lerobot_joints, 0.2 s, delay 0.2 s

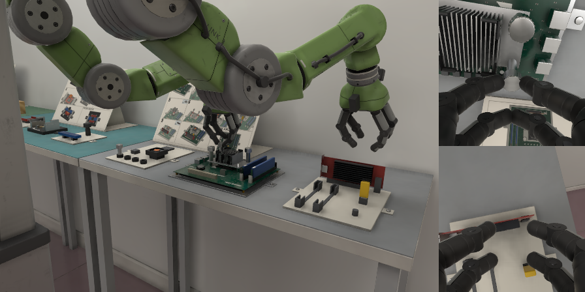R joints 18 -13 56 69 150 106 -131, 569 -337 1020, 42 -7 -90, -17 -99 0, 30, tips 18 -23 147, 18 23 147, -18 23 147, -18 -23 147. L joints -18 15 13 82 133 119 74, 578 63 962, 25 3 -97, -12 99 0, 13, tips 18 14 146, 18 -15 146, -18 -5 142, -18 6 142. Torso joints 841. Base. Camera -232 -488 1192, 79 56 -25, 58 -82 1
{"right_j1.pos": 17.6, "right_j2.pos": -13.0, "right_j3.pos": 56.0, "right_j4.pos": 69.5, "right_j5.pos": 149.9, "right_j6.pos": 105.8, "right_j7.pos": -130.7, "right_grip.pos": 23, "right_thumb_x.pos": 18.4, "right_thumb_y.pos": -22.6, "right_thumb_z.pos": 146.5, "right_index_x.pos": 18.4, "right_index_y.pos": 22.9, "right_index_z.pos": 146.8, "right_middle_x.pos": -18.4, "right_middle_y.pos": 23.1, "right_middle_z.pos": 146.9, "right_ring_x.pos": -18.4, "right_ring_y.pos": -23.2, "right_ring_z.pos": 146.8, "left_j1.pos": -18.3, "left_j2.pos": 15.2, "left_j3.pos": 13.2, "left_j4.pos": 81.8, "left_j5.pos": 133.1, "left_j6.pos": 119.0, "left_j7.pos": 73.5, "left_grip.pos": 11, "left_thumb_x.pos": 18.1, "left_thumb_y.pos": 14.3, "left_thumb_z.pos": 145.8, "left_index_x.pos": 18.4, "left_index_y.pos": -15.1, "left_index_z.pos": 146.0, "left_middle_x.pos": -18.4, "left_middle_y.pos": -5.0, "left_middle_z.pos": 142.2, "left_ring_x.pos": -18.4, "left_ring_y.pos": 5.6, "left_ring_z.pos": 142.5, "t1.pos": 841.5, "forward.pos": 0.0, "left.pos": 0.0, "turn_left.pos": 0.0}

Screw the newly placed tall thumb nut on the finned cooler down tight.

{"right_j1.pos": 17.6, "right_j2.pos": -13.0, "right_j3.pos": 56.0, "right_j4.pos": 69.5, "right_j5.pos": 149.9, "right_j6.pos": 105.8, "right_j7.pos": -130.7, "right_grip.pos": 24, "right_thumb_x.pos": 18.4, "right_thumb_y.pos": -23.3, "right_thumb_z.pos": 146.4, "right_index_x.pos": 18.4, "right_index_y.pos": 23.6, "right_index_z.pos": 147.2, "right_middle_x.pos": -18.4, "right_middle_y.pos": 23.5, "right_middle_z.pos": 147.0, "right_ring_x.pos": -18.4, "right_ring_y.pos": -23.6, "right_ring_z.pos": 146.9, "left_j1.pos": -12.5, "left_j2.pos": 14.4, "left_j3.pos": 16.5, "left_j4.pos": 78.4, "left_j5.pos": 148.2, "left_j6.pos": 119.6, "left_j7.pos": 15.2, "left_grip.pos": 0, "left_thumb_x.pos": 18.1, "left_thumb_y.pos": -0.1, "left_thumb_z.pos": 139.9, "left_index_x.pos": 18.4, "left_index_y.pos": 6.5, "left_index_z.pos": 136.5, "left_middle_x.pos": -18.4, "left_middle_y.pos": 5.4, "left_middle_z.pos": 137.3, "left_ring_x.pos": -18.4, "left_ring_y.pos": -4.8, "left_ring_z.pos": 137.6, "t1.pos": 841.5, "forward.pos": 0.0, "left.pos": 0.0, "turn_left.pos": 0.0}
